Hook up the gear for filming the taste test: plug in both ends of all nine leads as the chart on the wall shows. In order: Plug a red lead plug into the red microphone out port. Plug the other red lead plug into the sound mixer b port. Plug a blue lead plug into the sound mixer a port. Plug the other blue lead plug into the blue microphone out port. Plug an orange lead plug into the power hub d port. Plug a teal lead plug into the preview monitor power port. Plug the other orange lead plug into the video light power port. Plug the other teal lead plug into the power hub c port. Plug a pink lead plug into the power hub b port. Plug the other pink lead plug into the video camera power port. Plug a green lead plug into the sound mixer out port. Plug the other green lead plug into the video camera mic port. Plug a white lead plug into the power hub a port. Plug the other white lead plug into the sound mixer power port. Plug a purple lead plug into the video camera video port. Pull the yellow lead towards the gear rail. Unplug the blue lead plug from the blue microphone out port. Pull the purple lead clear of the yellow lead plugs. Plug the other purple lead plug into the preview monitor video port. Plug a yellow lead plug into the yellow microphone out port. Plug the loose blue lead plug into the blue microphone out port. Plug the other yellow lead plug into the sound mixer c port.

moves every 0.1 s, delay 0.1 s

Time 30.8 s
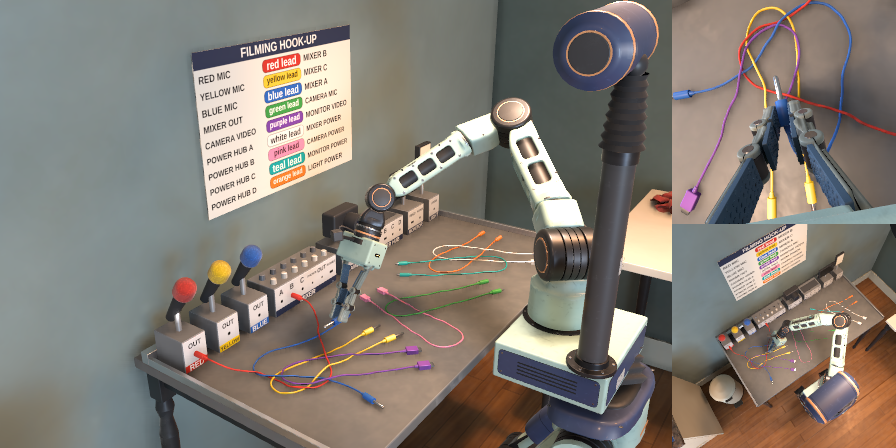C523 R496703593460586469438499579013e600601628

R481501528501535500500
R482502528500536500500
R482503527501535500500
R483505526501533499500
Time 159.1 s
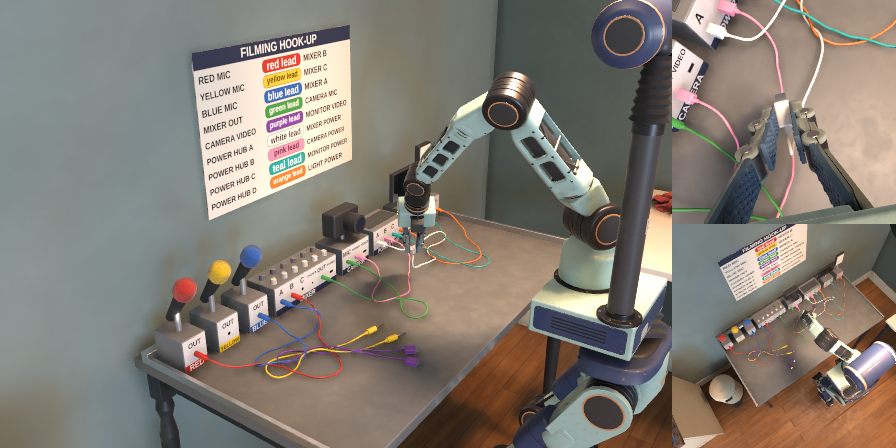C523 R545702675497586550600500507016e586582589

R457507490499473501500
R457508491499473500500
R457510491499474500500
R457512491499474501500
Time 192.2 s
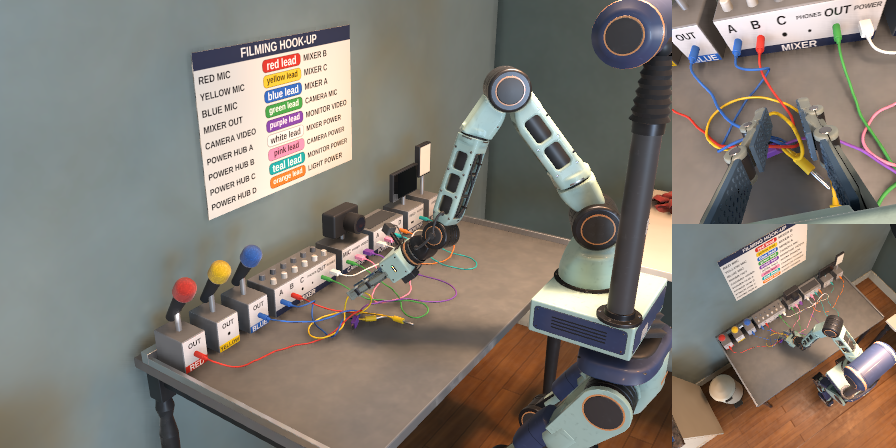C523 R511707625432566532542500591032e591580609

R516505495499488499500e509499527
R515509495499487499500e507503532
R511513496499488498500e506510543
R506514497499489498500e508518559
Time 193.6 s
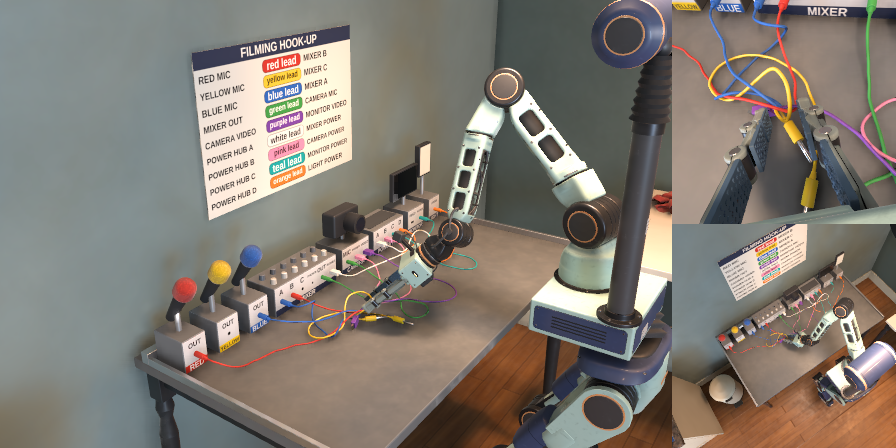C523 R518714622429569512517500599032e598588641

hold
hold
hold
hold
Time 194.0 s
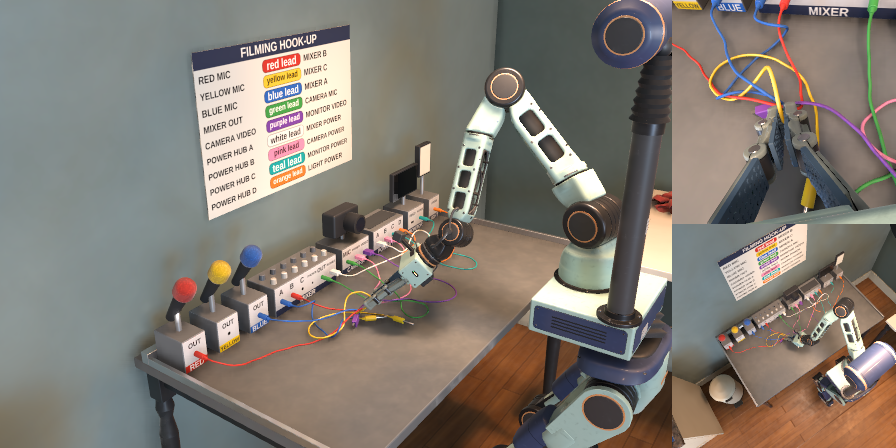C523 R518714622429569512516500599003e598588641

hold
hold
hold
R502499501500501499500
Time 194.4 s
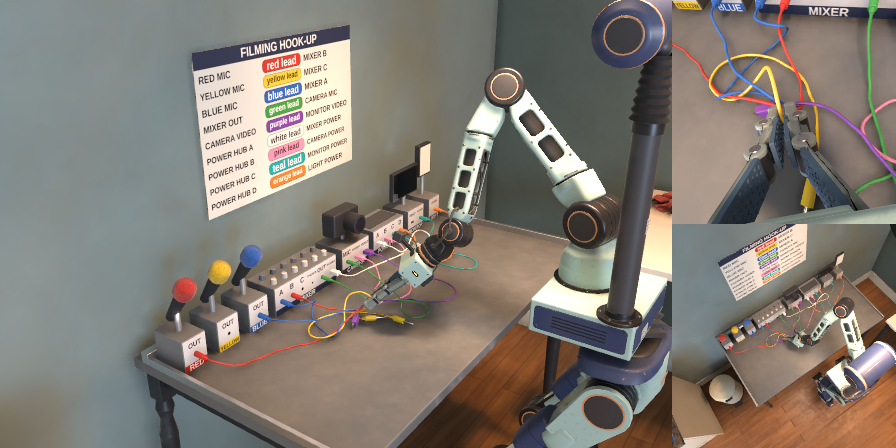C523 R518714622429569512516500599002e598588641

R505497502499501497500e508493497
R509494502499500494500e515488496
R513493502499500492500e519485493
R515492502499500491500e519482487
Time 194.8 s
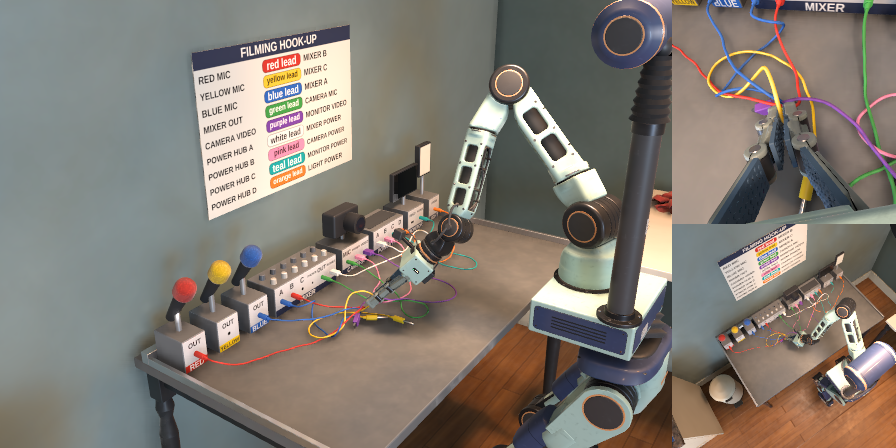C523 R521712623433574511517500599002e603583639

R516492502499500491500e516480479
R516492502499500491500e514479473
R516493503499500490500e512480467
R516493503498500490500e509481461
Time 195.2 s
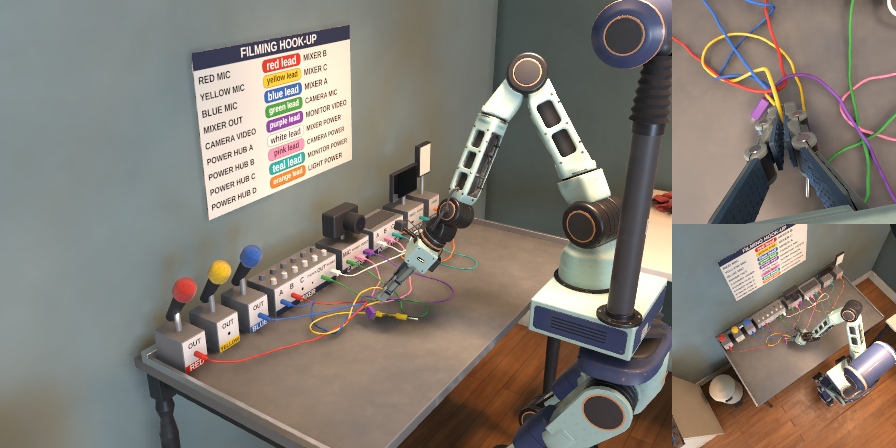C523 R528709624444582510517499599002e609575629

R515493502498500491500e506483458
R512494501500500493500
R509496502500501494500
R508497502500501495500
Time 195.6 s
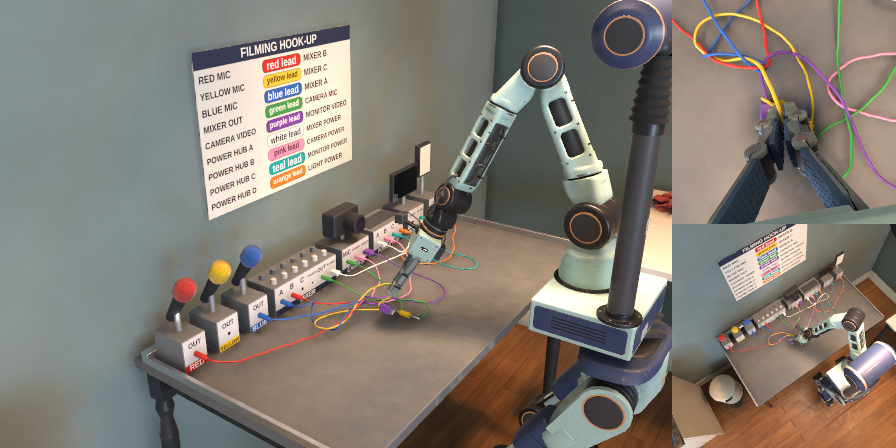C523 R533706625454588508517500599002e611570613

R507496501500500496500
R509496501500500495500
R509495502500500494500
R509495502500500494500
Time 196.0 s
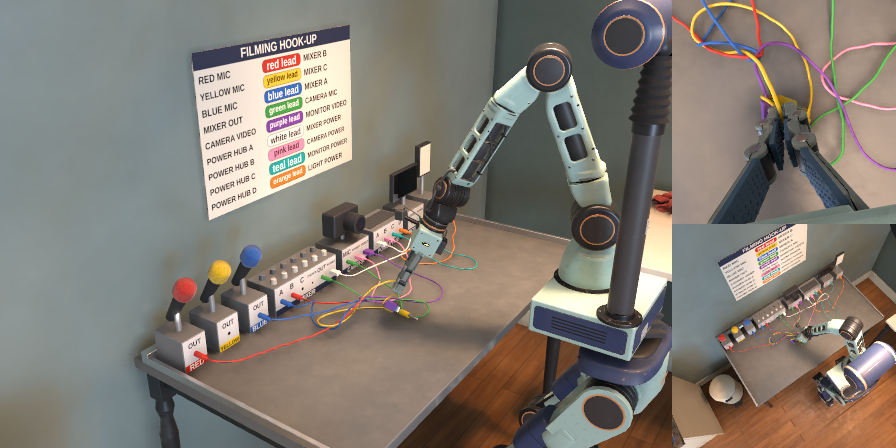C523 R537704625460591507517500599002e611568600

R508497503500501495500
R506498503500501497500
R504499501500500498500
hold
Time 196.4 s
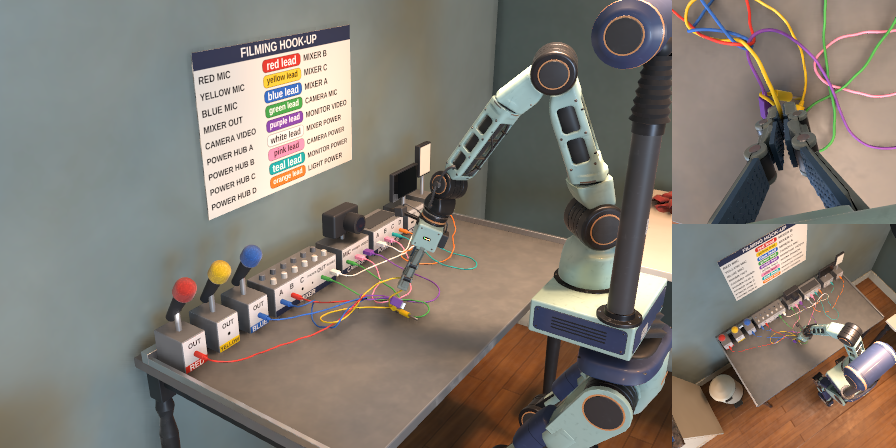C523 R539703625465594506517500598002e611568596

hold
hold
hold
hold
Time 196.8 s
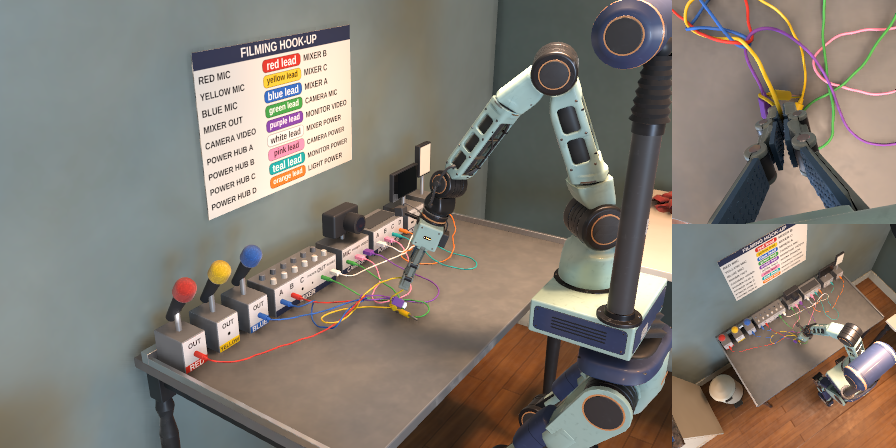C523 R540703625466594506517500599002e611568596

hold
hold
R498500498498500500500
R496500496496501500500
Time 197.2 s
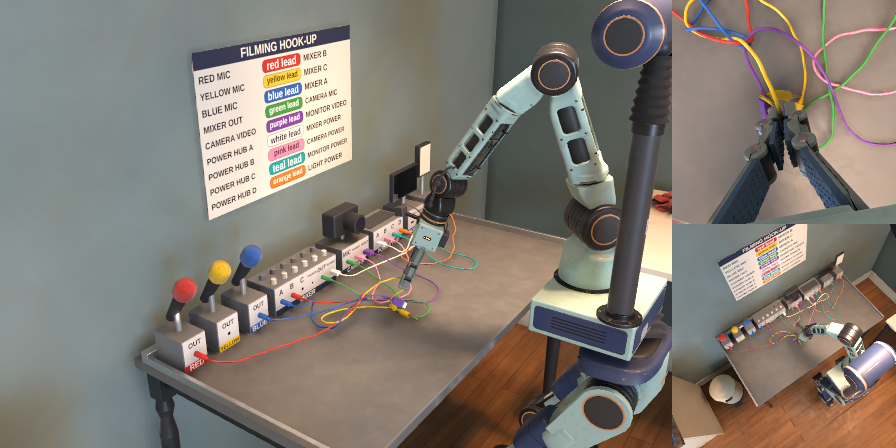C523 R539703625466594505517501599002e611568597

R493501494493502501500
R490502492489503501500
R487501491488504501500
R486500489488504501500
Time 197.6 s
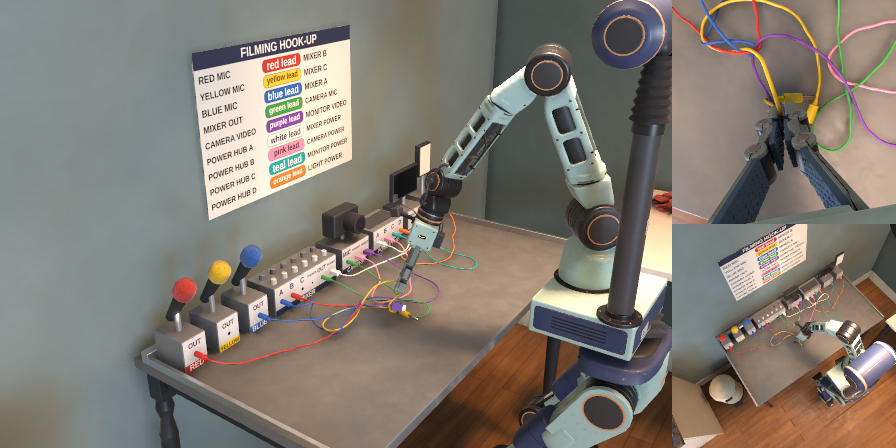C523 R535703622465594494521514597002e608569600

R486500489488504502500
R485500490488504502500
R485500490488504502500
R485499490489504502500
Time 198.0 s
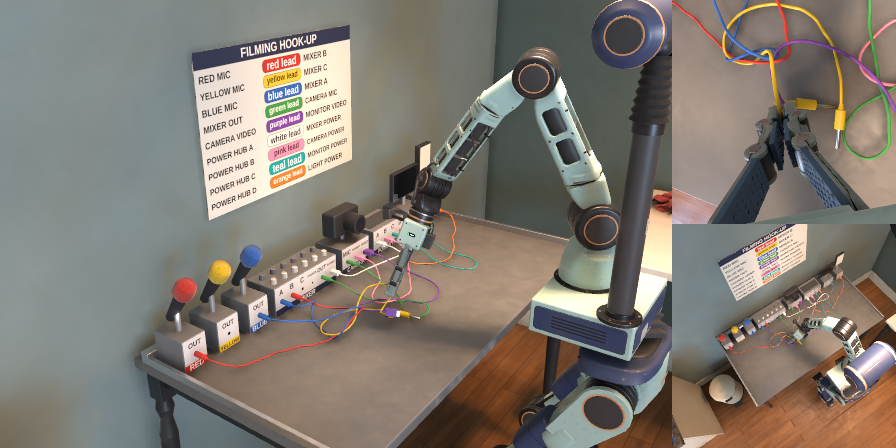C523 R529703617462590480527531591002e603572604

R486499490489504502500
R486499490490504502500
R485499490490504503500
R484499490490504503500
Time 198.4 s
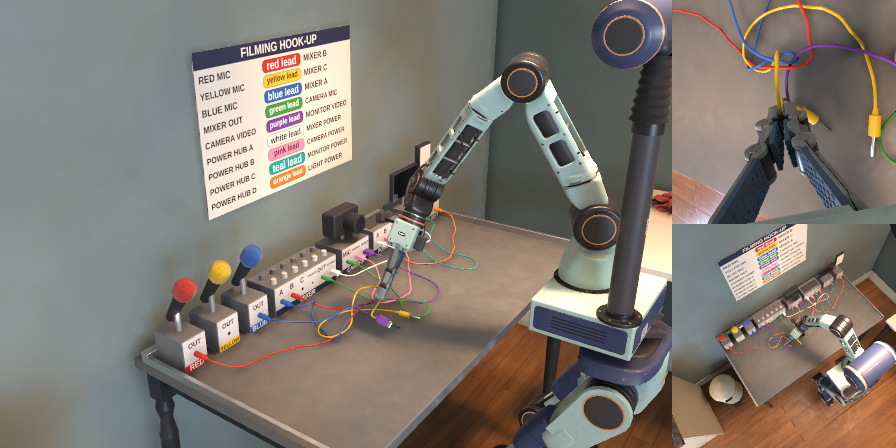C523 R522703613458585469531546583002e598575608

R485499491491504502500
R486498491492504502500
R490499494494503502500
R493499496496502502500
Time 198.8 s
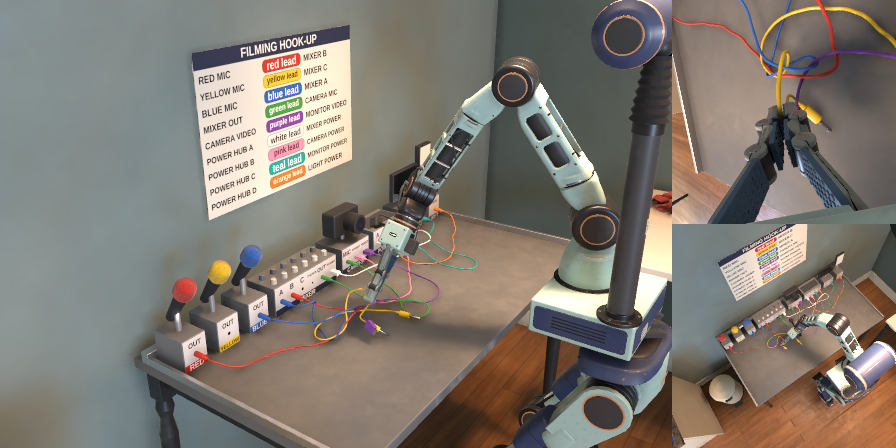C523 R517702609454580462534556576002e595577610

hold
hold
R501500500499500500500
hold
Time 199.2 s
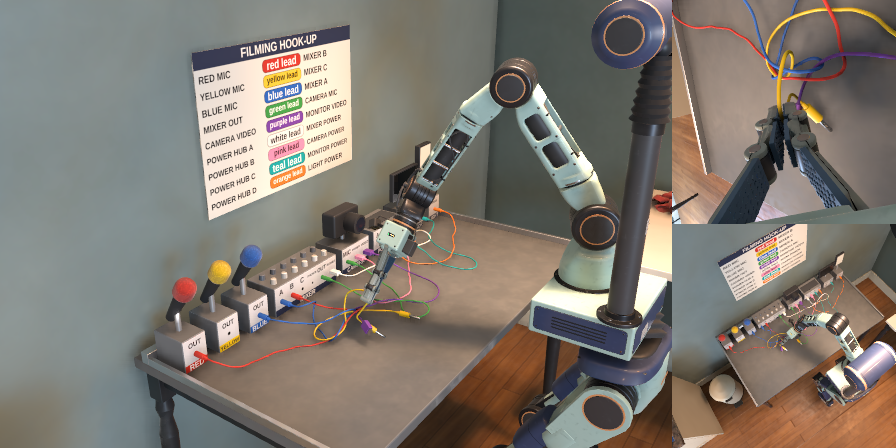C523 R516702609453579460534558574002e594577611

hold
hold
R499499499500504500500
R497498498500509500500
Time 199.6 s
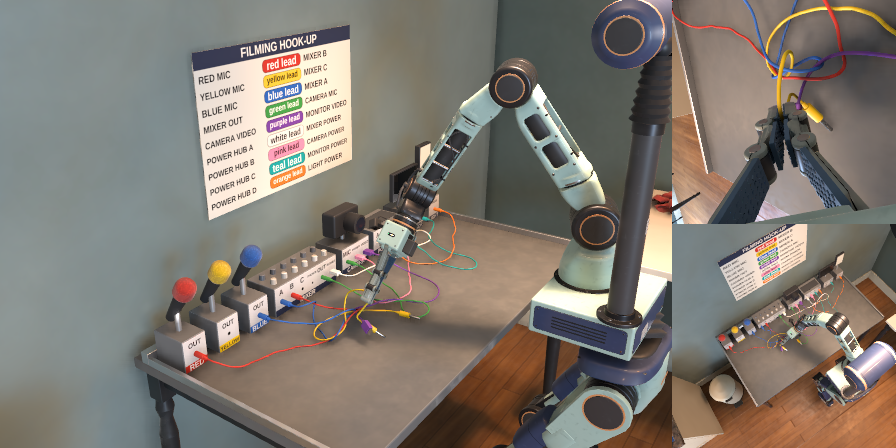C523 R516702609452578461536558573002e595577610

R495496495500516499500
R493495492500522498500
R492494490500526498500
R491493490500527498500
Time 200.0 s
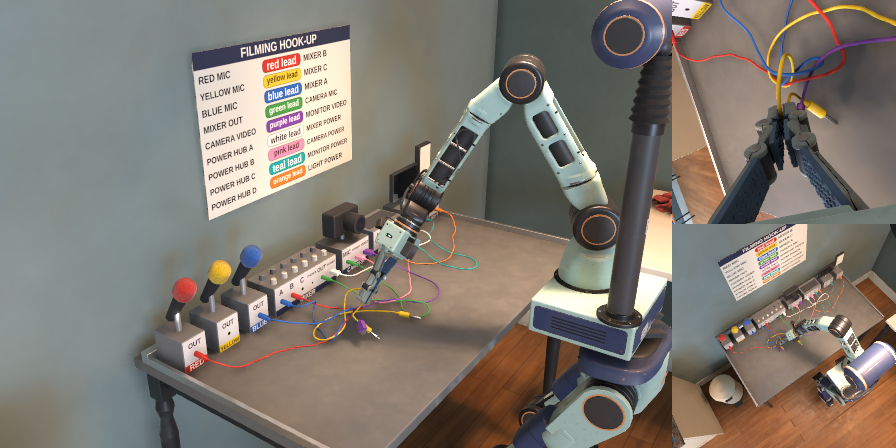C523 R513700606444579476557558559002e599574605

R491494490500526497500
R490494490500526497500
R489494490500526497500
R489494490500526497500
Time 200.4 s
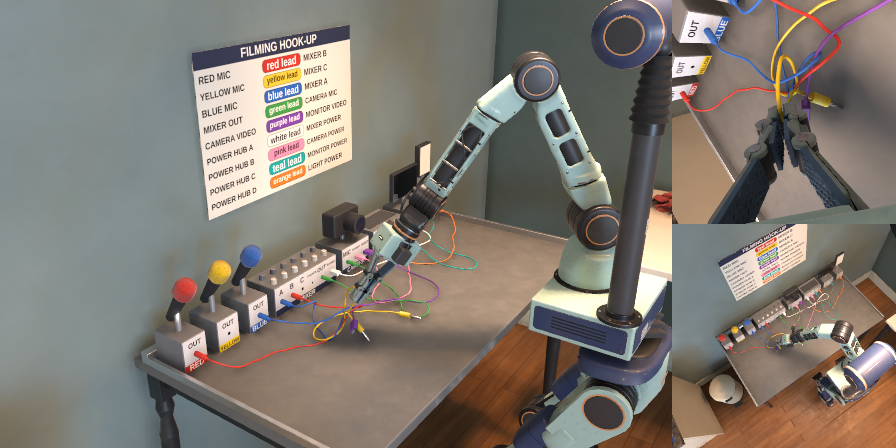C523 R508698601443582499578555531002e602572597

R488494490499524497500
R488494490499522497500
R490495493499516498500
R494497495500510499500
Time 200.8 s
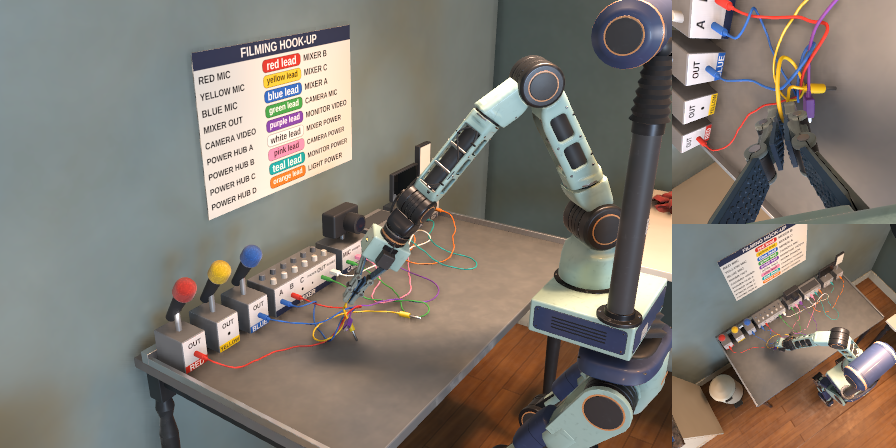C523 R504696598449585515586551504002e600573589

R497499498500505500500
hold
hold
hold
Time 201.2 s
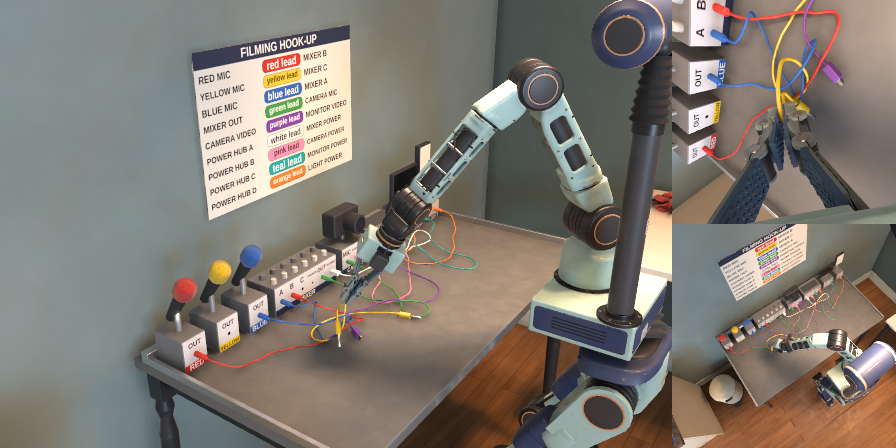C523 R503695597450585517586551500002e599574588

hold
hold
hold
hold
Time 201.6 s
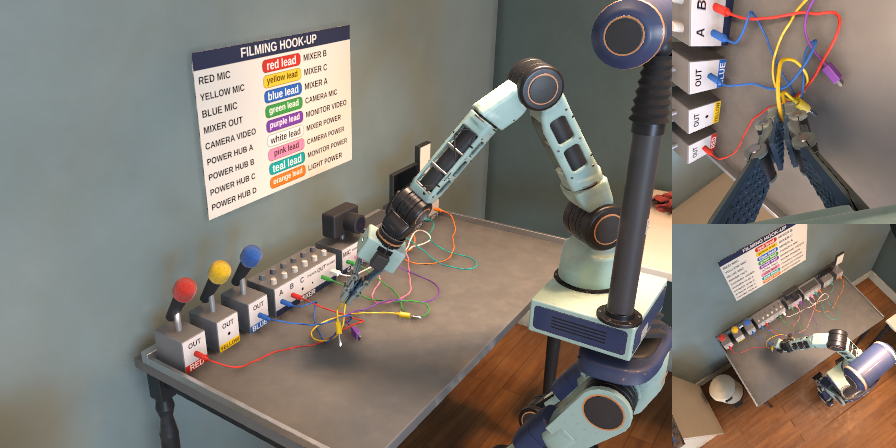C523 R503695597450585517586551500002e599574588

hold
hold
hold
hold
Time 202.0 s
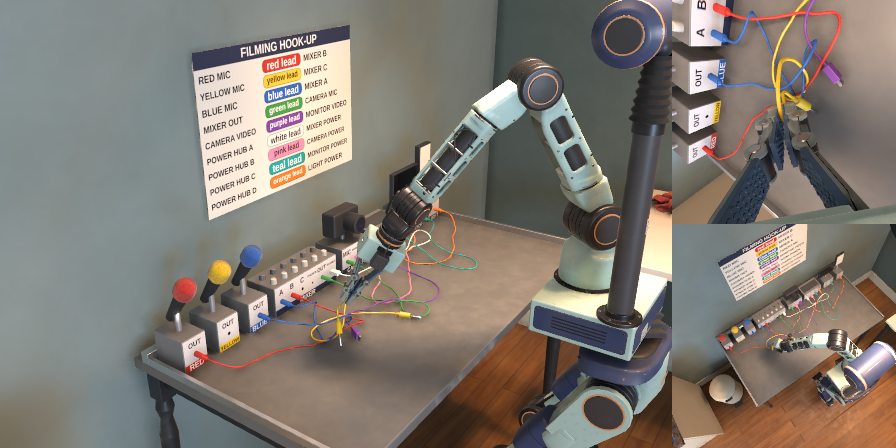C523 R503695597450585517586551500002e599574588

hold
hold
hold
hold
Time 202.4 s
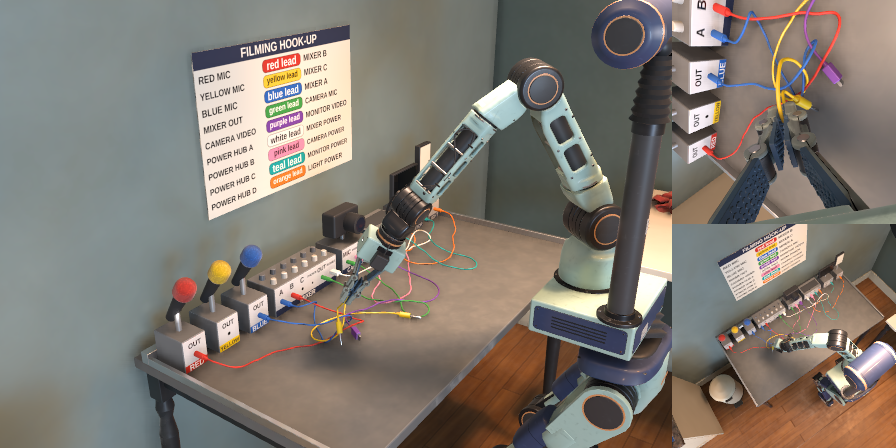C523 R503695597450585517586551500002e599574588

hold
hold
hold
hold
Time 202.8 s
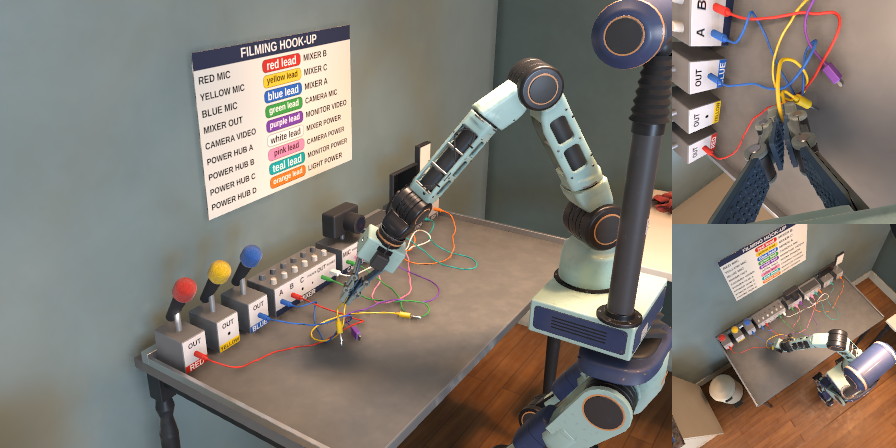C523 R503695597450585517586551500002e599574588

hold
R499500503500495498500
R498500507500490497500
R496499513501483495500
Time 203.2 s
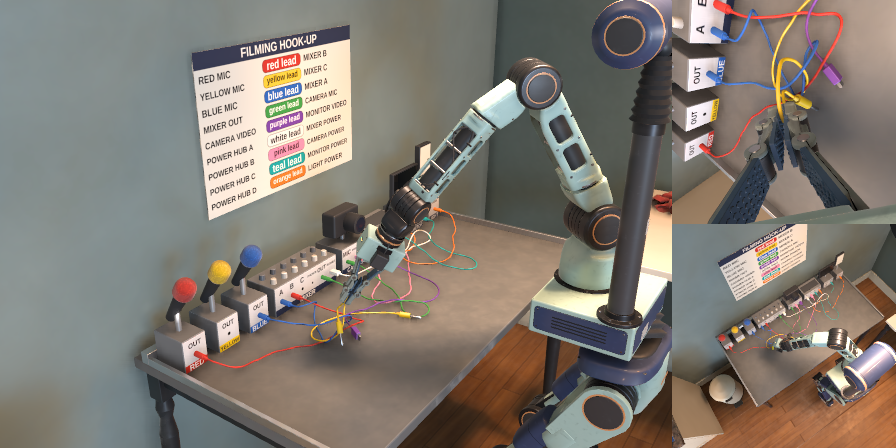C523 R502695599451586514587549507002e599574593

R496499516502478493500e496503547
R495499518502474492500e496506549
R494499519503471492500e495510549
R494499521504468492500e495514550
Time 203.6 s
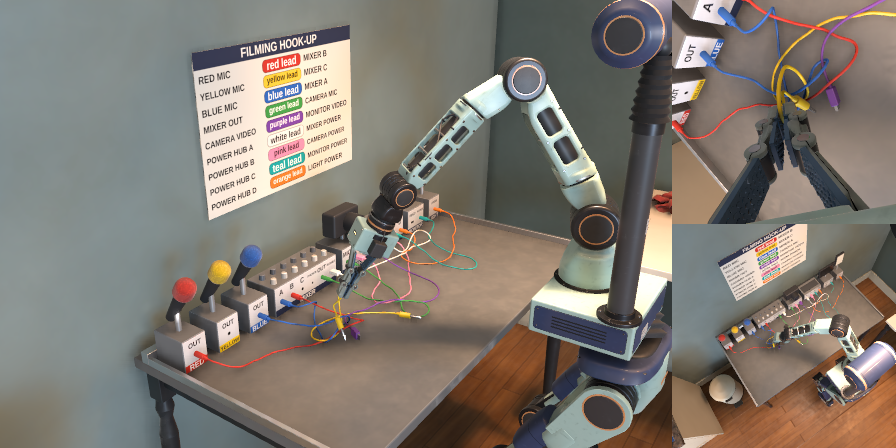C523 R500695606458591501583538541002e597576612

R495500523505467493500
R495501524506466494500
R496502524507466495500
R496503524507466496500
